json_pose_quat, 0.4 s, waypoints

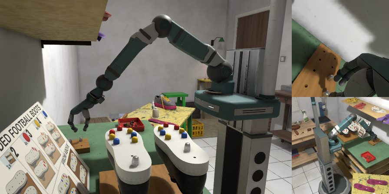R 706 -67 86, 0 0 -100, 99 -13 0, 24, tips 15 27 124, 24 66 125, 7 66 125. Base. Camera 638 882 409, -24 -95 -19, -97 24 1
{"arm": {"position": [0.706, -0.067, 0.086], "rotation": [0.001, -0.751, -0.660, -0.001], "gripper": 0.024, "thumb": [0.015, 0.027, 0.124], "index": [0.024, 0.066, 0.125], "middle": [0.007, 0.066, 0.125]}, "base": [0.000, 0.000, 0.000]}

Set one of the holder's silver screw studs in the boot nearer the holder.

{"arm": {"position": [0.706, -0.069, 0.038], "rotation": [0.000, -0.751, -0.660, -0.001], "thumb": [0.016, 0.028, 0.124], "index": [0.024, 0.066, 0.126], "middle": [0.007, 0.067, 0.125]}}
